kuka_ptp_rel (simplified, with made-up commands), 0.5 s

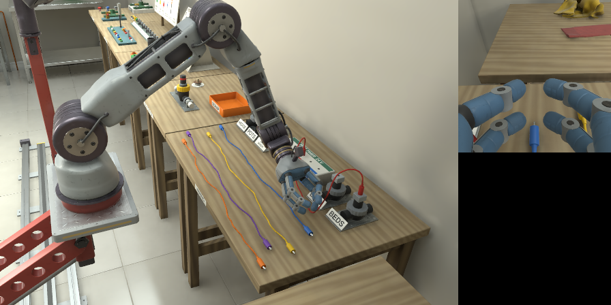R joints 4 50 107 -83 66 -116, 788 -267 943, -1 -91 -41, -100 1 1, 16, tips 18 -16 146, 18 17 147, -18 16 146, -18 -17 146. Torso joints 455. Base. Camera 240 -952 1602, 35 78 -51, 92 -40 2

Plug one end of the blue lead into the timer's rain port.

PTP_REL {A1 -0.93, A2 4.61, A3 -1.69, A4 -0.30, A5 0.05, A6 3.50}
GRIP(1.4)
SET_thumb({thumb_x 0.0, thumb_y 7.3, thumb_z -1.8})
SET_index({index_x 0.0, index_y -8.5, index_z -2.8})
SET_middle({middle_x 0.0, middle_y -8.8, middle_z -2.3})
SET_ring({ring_x 0.0, ring_y 8.4, ring_z -2.9})
